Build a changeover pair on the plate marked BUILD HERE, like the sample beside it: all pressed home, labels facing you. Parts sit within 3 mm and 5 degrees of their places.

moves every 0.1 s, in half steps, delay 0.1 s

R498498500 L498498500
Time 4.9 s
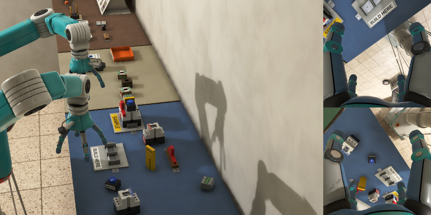C530 R438728580499600501466499594126t500427623i572500623m500572623r428500623e421646514 L429718658500600500534500406126t500573623i573500623m500427623r427500623e388679716

B505500501
B518500504
B533500509
L510502504 B542501512
B542500513
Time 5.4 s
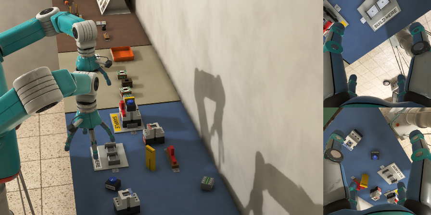C530 R450728586499600501464499593126t500427623i572500623m500572623r428500623e435646521 L440718664500600500536500407126t500573623i573500623m500427623r427500623e398679721

B533500510
B519501505
R488492494 B506501506
B504502519
B506502538
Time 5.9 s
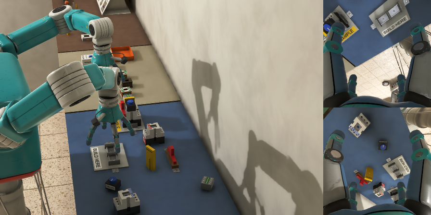C530 R460728593500600501460499592126t500427623i572500623m500572623r428500623e448646527 L446718671500600500540500408126t500573623i573500623m500427623r427500623e402679726

R506500506 B507502550
L502500506 B506503550
B504504537
B502507515
L498496494
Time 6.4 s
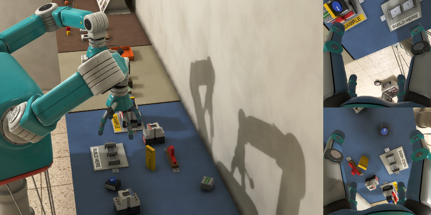C530 R466728609499600500447499585126t500427623i572500623m500572623r428500623e462646541 L441719684500600500552500415126t500573623i573500623m500427623r427500623e389679732

R496498496
hold
hold
hold
hold
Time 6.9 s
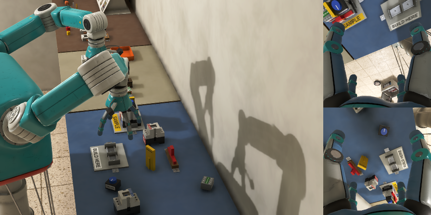C530 R466728608499600500447499585126t500427623i572500623m500572623r428500623e462647541 L440718683500600500553500415126t500573623i573500623m500427623r427500623e388679731

B500500500
Ri503500499r497500499
Ri510500495r490500495
Ri517500491r483500491
Ri514500492r486500492
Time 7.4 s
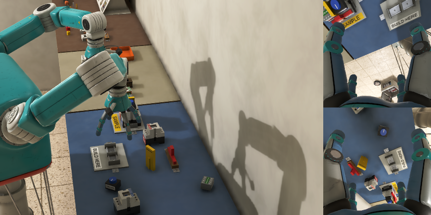C530 R465728608499600501447499585126t500427623i577500621m500572623r423500621e462647541 L440718683500600500553500415126t500573623i573500623m500427623r427500623e388679731

Ri511500493r489500493
Ri508500494r492500494
Ri508500494r492500494
Ri506500495r494500495
Rt500502500m500499500
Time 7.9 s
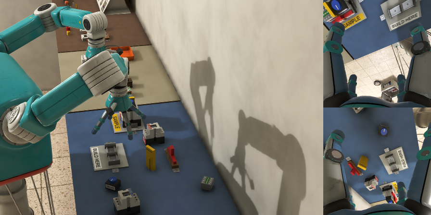C530 R466728608499600500447499585126t500427623i594500610m500572623r406500610e462647541 L440718683500600500553500415126t500573623i573500623m500427623r427500623e388679731

R502504512500494500500t500510500m500490500 L486498512
R509512532502486500500t500512500m500488500 L471496533
R520524557504474500500t500511500m500489500 L452496560
R529536577504464500500t500508499m500490499 L437498580
R533542589506454500500t500506500m500489500 L429498591
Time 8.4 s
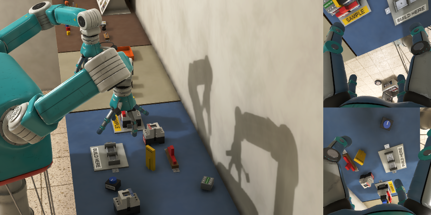C530 R470734620499600502433497574104t500441623i596500609m500559624r404500609e468649553 L431718695500600500553500415126t500573623i573500623m500427623r427500623e377680741

R536544597508446500500t500505500m500489500 L427496593
R536544599508444498500t500505500m500488500 L439496574
R538546599510442498500t500507500m500489500 L454496554
R538548599510440498500t500508500m500489500 L473498531
R538546597510440496500t500508500m500489500 L490498510
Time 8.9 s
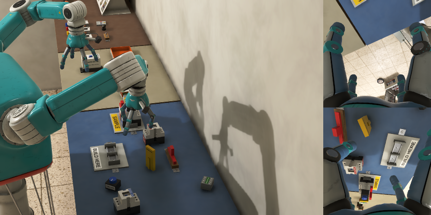C530 R479746645497600508406494534082t500449623i596500609m500544623r404500609e475661572 L417718713500600500553500415126t500573623i573500623m500427623r427500623e359682750

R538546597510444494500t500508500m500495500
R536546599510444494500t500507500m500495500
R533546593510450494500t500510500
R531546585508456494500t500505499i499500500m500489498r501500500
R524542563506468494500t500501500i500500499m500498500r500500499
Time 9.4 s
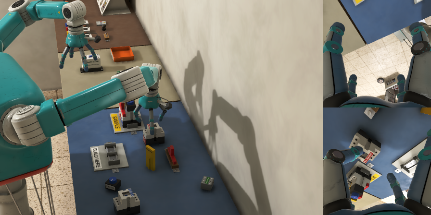C530 R489760671495599515401497484061t500461623i596500609m500536623r404500609e477682594 L417718713500600500553500415126t500573623i573500623m500427623r427500623e358682751

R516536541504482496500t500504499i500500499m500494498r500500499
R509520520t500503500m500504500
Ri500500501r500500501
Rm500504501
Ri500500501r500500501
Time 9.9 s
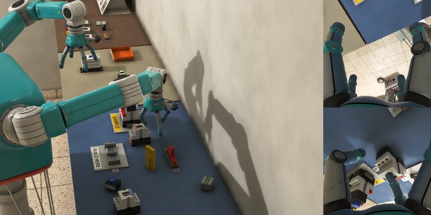C530 R492767680495599516404500472055t500465623i596500608m500534623r404500608e473694605 L417718713500600500553500415126t500573623i573500623m500427623r427500623e358682751

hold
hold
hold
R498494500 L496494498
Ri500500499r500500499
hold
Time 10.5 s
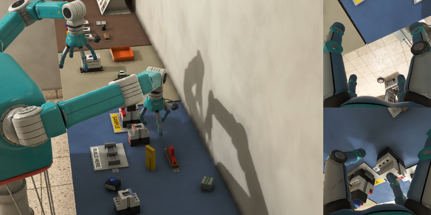C530 R492766680495599516404500472056t500465623i596500609m500535623r404500609e473693604 L416718713500600500553500415126t500573623i573500623m500427623r427500623e358682751

R498496498i501500499r499500499
Ri502500498r498500498
R492496498500498500500i502500498r498500498
R476498497i503500497r497500497
R458500496502498502500
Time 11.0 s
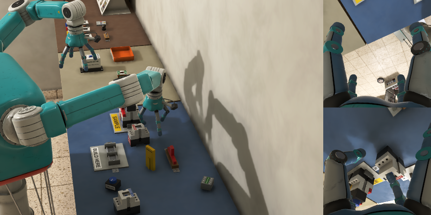C530 R490766679495599516404500471056t500465623i593500611m500535623r407500611e473692604 L416718713500600500553500415126t500573623i573500623m500427623r427500623e358682751

R438504494
R434512494500496502500
R450524496
R472532499t500505500i503500497m500494500r497500497
R488530498t500511500m500488500
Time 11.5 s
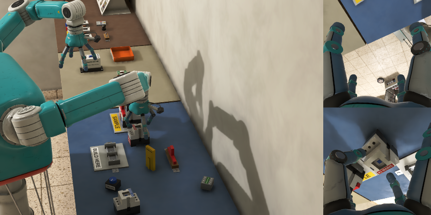C530 R477771679493598517405499469056t500465623i594500611m500535623r406500611e474690602 L416718713500600500553500415126t500573623i573500623m500427623r427500623e358682751

R496520498t500511500m500488500
R500508498t500505499i502500498m500492498r498500498
R498502498t500514493i501500500m500478489r499500500
Rt500526485i498500501m500463475r502500501
Rt500531480i496500503m500458468r504500503
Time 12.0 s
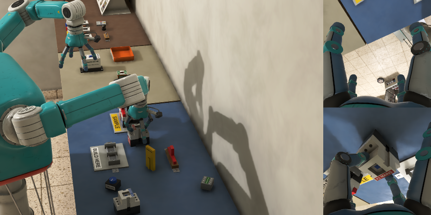C530 R476775679493598517405499469038t500474622i593500611m500526622r407500611e473693603 L416718713500600500553500415126t500573623i573500623m500427623r427500623e358682751

Rt500530481i495500504m500459469r505500504
Rt500531481i495500504m500458468r505500504
Ri494500504r506500504
Ri494500504r506500504
R498492498
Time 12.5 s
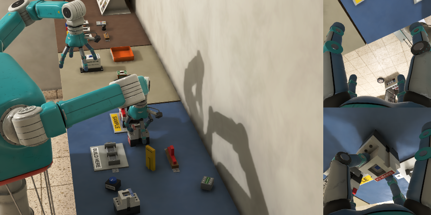C530 R476775679493598517405499469037t500475621i586500617m500525622r414500617e473693603 L416718713500600500553500415126t500573623i573500623m500427623r427500623e358682751

R496476498i495500503r505500503
R490456494500502500500e500464492
R471442481502504500500e503442478
R449442464502506498500
R428454451500508498500i498500501r502500501
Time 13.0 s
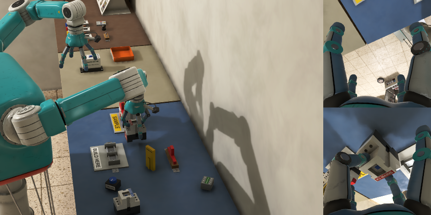C530 R472766676494598517404499471037t500475621i581500620m500525622r419500620e474686601 L416718713500600500553500415126t500573623i573500623m500427623r427500623e358682751

R420470443500508498500
R418484443500508498500
R430496450
R453510468500502500500i498500501r502500501
R475518485
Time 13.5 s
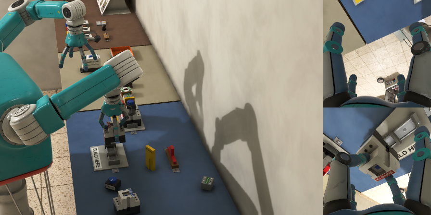C530 R452763661497598517403501477037t500475621i579500621m500525622r421500621e472669595 L416718713500600500553500415126t500573623i573500623m500427623r427500623e358682751

R490510494
R496500496
hold
hold
R498498498498500502500
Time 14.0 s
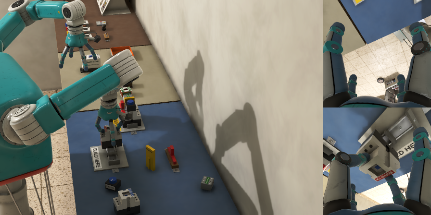C530 R450765660497598517403501477037t500475621i578500621m500525622r422500621e472669595 L416718713500600500553500415126t500573623i573500623m500427623r427500623e358682751

R496502498496500502500
R496504498
R496504498498500500500
R498508498
R500512498
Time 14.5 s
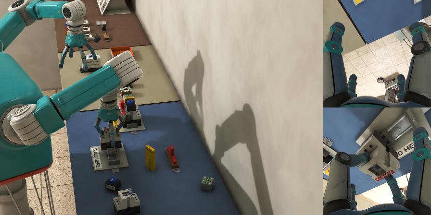C530 R450767660495599515403499477037t500475621i578500621m500525622r422500621e472671596 L416718713500600500553500415126t500573623i573500623m500427623r427500623e358682751

R500512498
R498512498
R498512500
R498510500
R498510498
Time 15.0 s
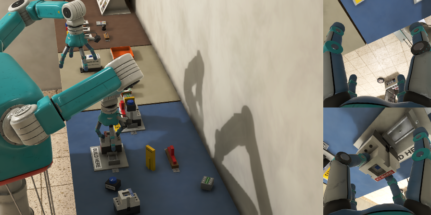C530 R450772660495599515403499477037t500475621i578500621m500525622r422500621e472674598 L416718713500600500553500415126t500573623i573500623m500427623r427500623e358682751

R498510498
R498510498
R498514498e496506510
R498520498
R498524496
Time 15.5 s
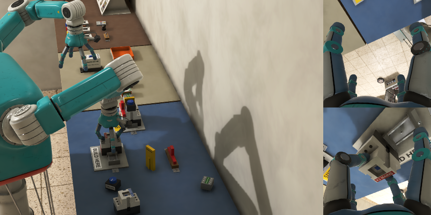C530 R450773660496599516403499477037t500475621i578500621m500525621r422500621e472675599 L416718713500600500553500415126t500573623i573500623m500427623r427500623e358682751

R498524494
hold
hold
R498512496
R498502496
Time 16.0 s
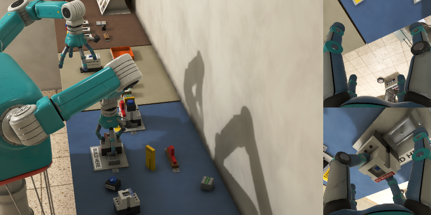C530 R450774660496599516403500477037t500475621i578500621m500525621r422500621e472674599 L416718713500600500553500415126t500573623i573500623m500427623r427500623e358682751

R498494498
R498486498
R498486498
hold
hold
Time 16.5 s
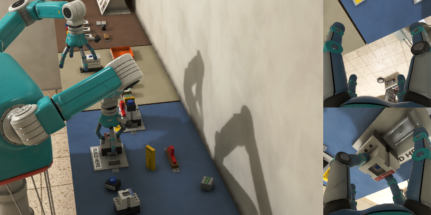C530 R450773660495599515403499477037t500475621i578500621m500525622r422500621e472674599 L417718713500600500553500415126t500573623i573500623m500427623r427500623e358682751

R498492498t500517493m500475488
R498494498t500501500m500499500
Rt500499500m500501500 L498498498
R498492498t500498500m500502500
R500476492t500497499m500503499
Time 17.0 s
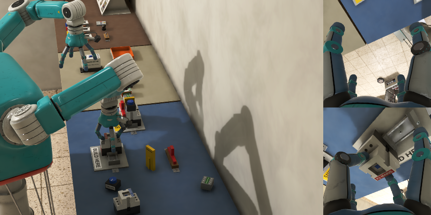C530 R450773660495599515403499477042t500472622i578500621m500528623r422500621e472674599 L416718713500600500553500415126t500573623i573500623m500427623r427500623e358682751

R503458478498500500500t500495500i505500497m500505500r495500497
R512460444494498498500t500494500i511500494m500506500r489500494
R521470407488496496500t500496501i511500493m500505501r489500493
R526478385484496495500i511500493r489500493
R526484381482496493500t500499501i508500494r492500494
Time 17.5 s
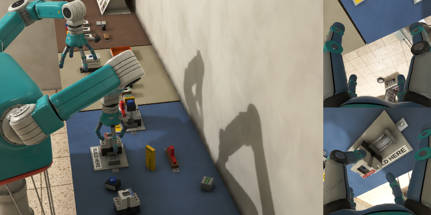C530 R455764642498600508403500475054t500466623i588500615m500534623r412500615e474665584 L417718713500600500553500415126t500573623i573500623m500427623r427500623e358682751

R526488379478494493500i508500494r492500494e502468434
R526490381476494493500
R528490379476494493500
R528490381478494493500e503494422
R526490381478494493500i502500498r498500498e509512406
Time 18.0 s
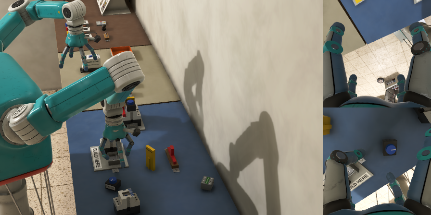C530 R462762612504599489405501470055t500466623i595500610m500534623r405500610e474659569 L416718713500600500553500415126t500573623i573500623m500427623r427500623e358682751

R526492381478494493500e508526396
R526494385480496495500e504538390
R524500393484496497500e496542392
R517508417488498496500e493534420
R510514446e492522454
